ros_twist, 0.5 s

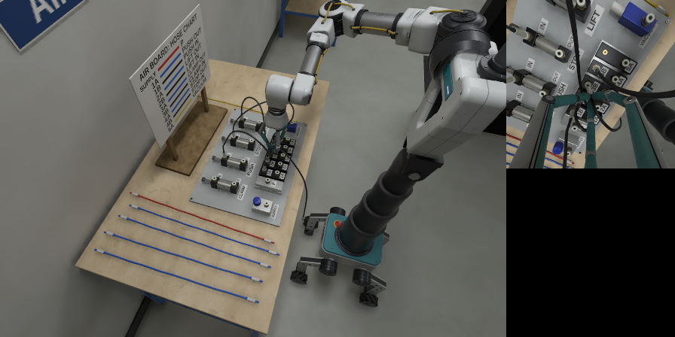R 468 -18 954, 0 0 -100, -100 3 0, 4, tips 0 -7 199, 8 5 200, -7 5 200. Base. Camera 327 669 1841, 18 -53 -83, -95 -30 -1

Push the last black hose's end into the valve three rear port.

twist: {linear: {x: 0.006, y: -0.003, z: -0.009}, angular: {x: 0.00, y: 0.00, z: 0.00}}
gripper: {position: 0.000}
thumb: {thumb_x: 0.000, thumb_y: 0.002, thumb_z: -0.001}
index: {index_x: -0.005, index_y: -0.003, index_z: -0.002}
middle: {middle_x: 0.002, middle_y: -0.002, middle_z: -0.001}
cmd_vel: {linear: {x: 0.000, y: 0.000}, angular: {z: 0.000}}
